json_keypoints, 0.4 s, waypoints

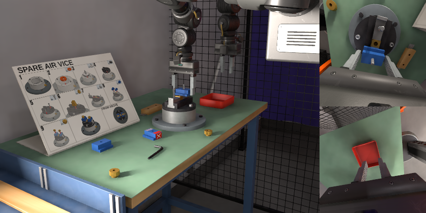R 438 -342 161, 0 0 -100, -99 12 0, 32. L 498 -39 120, 0 0 -100, 100 -5 0, 68. Base. Camera -113 1111 427, 51 -81 -27, -85 -53 -2
{"right": {"points": [437.5, -342.1, 280.8, 463.4, -345.4, 160.8, 411.6, -339.3, 160.8]}, "left": {"points": [497.7, -39.5, 240.3, 542.3, -41.5, 120.5, 454.2, -37.1, 120.1]}, "base": [0.0, 0.0, 0.000]}

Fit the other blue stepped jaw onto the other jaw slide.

{"right": {"points": [437.6, -341.8, 280.9, 463.3, -345.2, 160.9, 411.5, -339.1, 161.0]}, "left": {"points": [502.7, -28.8, 299.5, 550.3, -27.1, 179.7, 456.2, -30.0, 179.3]}, "base": [-0.2, 0.0, 0.000]}
